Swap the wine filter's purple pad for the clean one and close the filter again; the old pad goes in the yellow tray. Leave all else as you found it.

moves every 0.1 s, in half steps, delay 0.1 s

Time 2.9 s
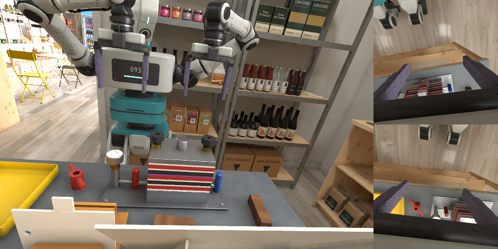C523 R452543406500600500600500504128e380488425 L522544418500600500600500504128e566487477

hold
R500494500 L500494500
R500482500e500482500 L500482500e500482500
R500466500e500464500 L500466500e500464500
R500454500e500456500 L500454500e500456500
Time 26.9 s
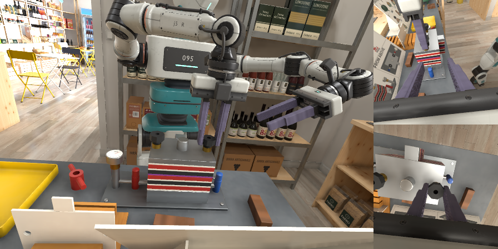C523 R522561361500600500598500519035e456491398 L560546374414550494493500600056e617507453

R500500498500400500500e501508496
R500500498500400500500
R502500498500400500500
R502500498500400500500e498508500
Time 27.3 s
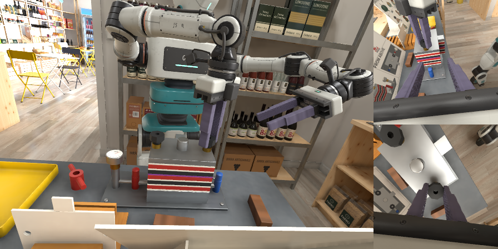C523 R522560361500600500557500582035e456494397 L560545374414550494493500600056e617507453

R502500498500402500500
R502500498498402500500
R502500498498400500500e496506497
R502500500500400500500
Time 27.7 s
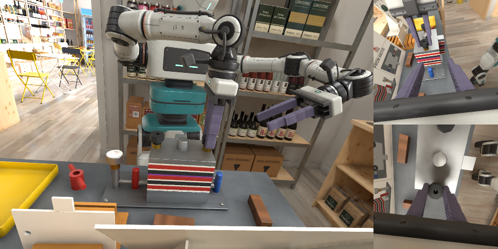C523 R522560361500600500485500599035e456496396 L560546374414550494493500600056e617507453

R502500500500400500500
R502500500500400500500e496508499
R502500500500402500500
R502500500500402500500e498506500
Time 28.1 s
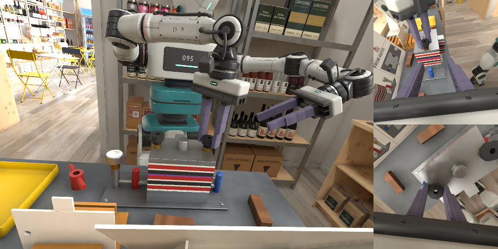C523 R522560361500600500420500560035e456498396 L560546373414550494493500600056e617507453

R502500500500400498500
R502500500500400498500e498504498
R502500500500400500500
R500500500500400500500
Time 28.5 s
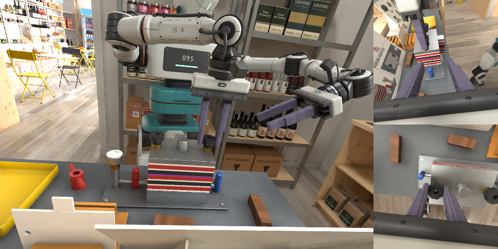C523 R522560361500600500402500479035e456499395 L560545373414550494493500600056e617507453

R500500500500408498514e496504497
R500500500500444500500
R500500500500480500500
hold
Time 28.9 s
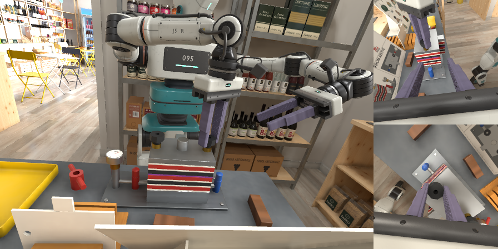C523 R522560361500600500427499432035e456500395 L561546374414550494493500600056e617507453

hold
hold
hold
hold
R500500500500546500500
